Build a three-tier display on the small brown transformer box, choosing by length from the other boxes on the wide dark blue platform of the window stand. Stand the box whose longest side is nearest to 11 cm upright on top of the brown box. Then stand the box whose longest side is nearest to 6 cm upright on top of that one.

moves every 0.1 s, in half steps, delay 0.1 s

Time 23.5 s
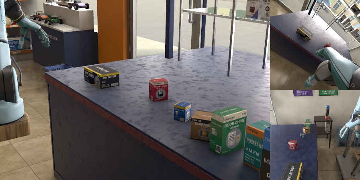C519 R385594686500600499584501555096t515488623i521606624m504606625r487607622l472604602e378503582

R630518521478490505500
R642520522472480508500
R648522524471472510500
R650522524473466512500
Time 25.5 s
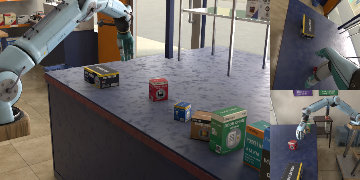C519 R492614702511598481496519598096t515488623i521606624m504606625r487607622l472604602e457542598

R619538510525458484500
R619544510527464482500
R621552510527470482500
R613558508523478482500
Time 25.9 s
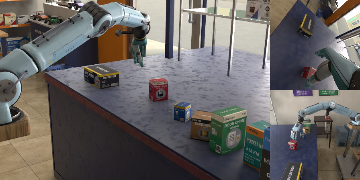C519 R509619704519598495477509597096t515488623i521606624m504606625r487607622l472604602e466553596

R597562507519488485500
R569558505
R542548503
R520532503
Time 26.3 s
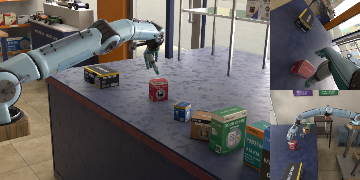C519 R525629706527596508469501595096t515488623i521606624m504606625r487607622l472604602e472569597

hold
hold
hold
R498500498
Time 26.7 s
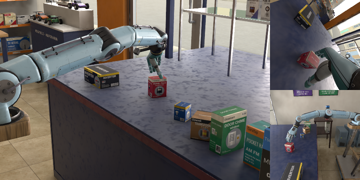C519 R528633707528596509469500595096t515488623i521606624m504606625r487607622l472604602e472574599

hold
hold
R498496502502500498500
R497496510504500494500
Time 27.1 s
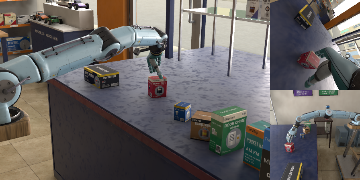C519 R528633707528596509469500595096t515488623i521606624m504606625r487607622l472604602e472574599

R496496526505500488500
R493498543507500481500
R490498555508502477500
R492500555508502475500
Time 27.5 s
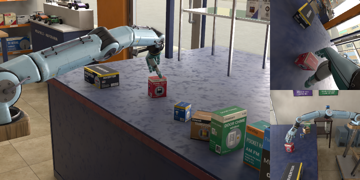C519 R527633712535593512469500595096t515488623i521606624m504606625r487607622l472604602e469575601

R491498549506502478500
R494498534505500482500
R496496522
hold
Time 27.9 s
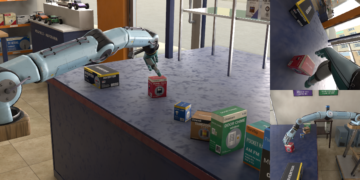C519 R527633718544589514469500595096t515488623i521606624m504606625r487607622l472604602e466577605

R498498504502500498500
hold
hold
hold
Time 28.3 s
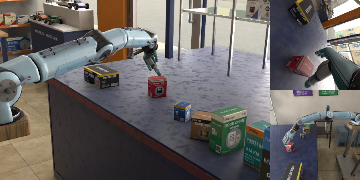C519 R527633720545588515469500595096t515488623i521606624m504606625r487607622l472604602e465578606

R498496498
hold
R498500498t500502501i500498501m500498500r500498500l500499501
R502512498t500505501i500495501m500494500r500495500l500496502
R504528498t500508501i500492501m500491500r500492500l500494503
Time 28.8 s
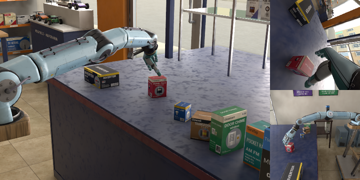C519 R527633720545588515469500595096t515488623i521605624m504606625r487606622l472604602e465577606

R506552496t500510501i500491500m500490500r500490500l500493503
R506568496t500510500i500490500m500490500r500489500
R504564496t500511500i500490500m500490500r500489500l500496502
R502550498t500511500i500490500m500489500r500489500l501494503
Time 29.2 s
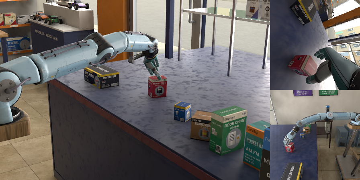C519 R528641719545588515469500595076t515502625i521592625m504592625r488592622l472596606e465584606

R500528498t500511500i500489500m500489500r500490500l501492503
Rt500511500i500489500m500489500r500489500l501490502
Rt500505500i500489500m500489500r500490500l500490501
R500500498t500503500i500500499m500501500r500500499l500493500
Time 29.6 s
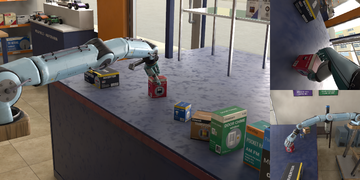C519 R528646719545588515469500595056t515510625i521582626m504582625r487582622l473587609e465586607

Rt501509499i500500499m500502499r500499500
Rt501514499i500499500m500502499
Rr500499500
Rt500513499i500493500m500495500l500498500
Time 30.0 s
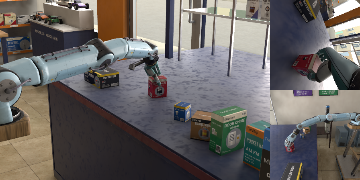C519 R528646719546588515469500595056t515511624i521582625m504583625r487581622l473580609e465586607

R498496498t500512499
R498484498
R501468492
R508440469500504500500
R518420443500506500500
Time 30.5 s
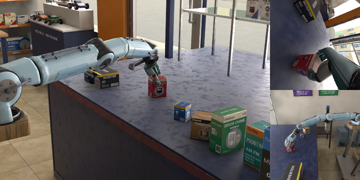C519 R528645719545588515469500595055t515511624i521581625m504582626r487582622l473578609e465585606

R528414410500512500500
R536420387500518500500
R541430373500522500500
R543440365500524500500
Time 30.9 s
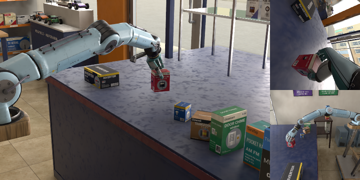C519 R532634709546588513474500597055t516511624i521581625m504582626r487582622l473578609e472565596

R545448361500526500500
R545454359500526500500
R547458359500526500500
R547462359498526500500
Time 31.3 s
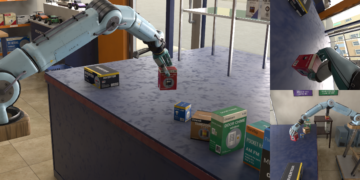C519 R539625688548588507487499599055t516511624i521581625m504582626r487582622l473578609e474545582

R547464359498526500500
R547468359498528500500
R548470356500528500500
R548474356500526500500
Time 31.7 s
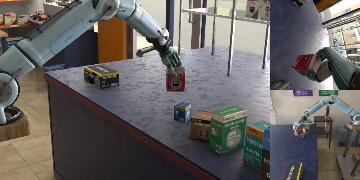C519 R546620666548588500501500600055t516511624i521581625m504582626r487582622l473578609e472532570

R548476356500526500500t499512499
R548478356500526500500
R547482359500526500500
R548486356500526500500
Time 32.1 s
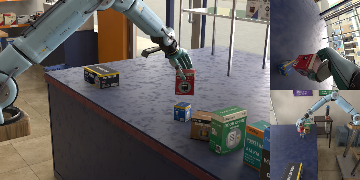C519 R554617644548588493515500599055t515511624i521581625m504582626r487582622l473578609e471523559

R548488356498526500500
R548492356498526500500
R546498357500524500500
R545506361500522500500
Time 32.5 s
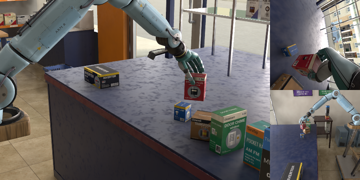C519 R562615622546588487528500596055t515511624i521581625m504582626r487582622l473578609e470519550

R540512377500516500500
R533520398
R523526428
R513524455
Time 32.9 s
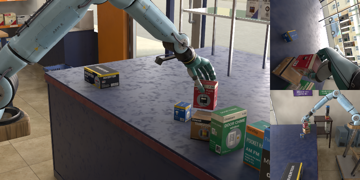C519 R569618600544588482538500593055t515511624i521581625m504582626r487582622l473578609e472518538

R505516480
hold
hold
hold
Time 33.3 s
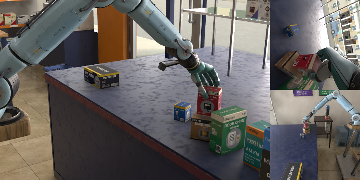C519 R571621596544588482538500592055t515511624i521581625m504582626r487582622l473578609e474520537

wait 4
R496494500
hold
R494494500
R496494500
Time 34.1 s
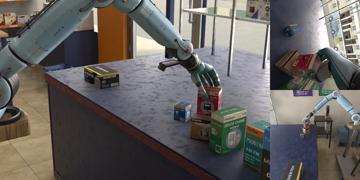C519 R570621596544588482538500592055t515511624i521581625m504582626r487582622l473578609e474519537

hold
Rt498512499m501496499r501498500
hold
R498498500500502500500
R498500500500504500500
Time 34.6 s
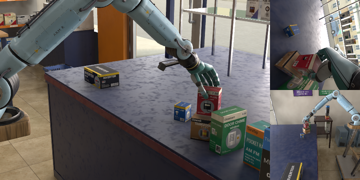C519 R570621596544588482538500592055t514511624i521581625m505582625r488582622l473578609e474519537

R498504502500506500500
R498508502
R498510504
R498510500
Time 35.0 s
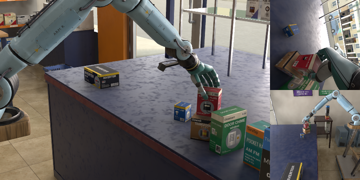C519 R570622597544588481540500592055t514511624i521581625m505582625r488582622l473578609e473519539

R498508500t501512499r500498500
hold
hold
hold
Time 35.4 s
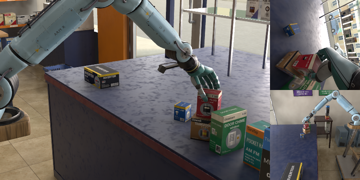C519 R570623597543588481541500591055t515511624i521581625m505582625r488582622l473578609e474520540

Rt500511499i500495499m500497499r500499500
R498498500t500504500i500498500m500499500
Rt500499500i500501500m500501500r500501500
Rl500501500
Ri500501500m500501500r500501500l500502500
Rt500499500i500501500m500501500r500502500
Rt500498500i500502500m500502500r500503500l500503500
Rt500494500i500506500m500506500r500506500l500507500
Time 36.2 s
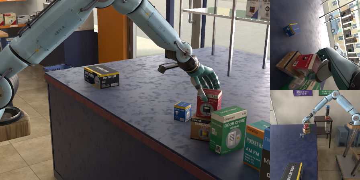C519 R570624597544588481541500591059t515509624i521583625m505583625r488583622l473580609e474520540

Rt500492500i500509500m500509500r500508500l500509499
Rt500491500i500510500m500510500r500510500l500510498
Rt500490500i500510500m500511500r500511500l500510497
R498486498t500490500i500510500m500511500r500510500l500510496
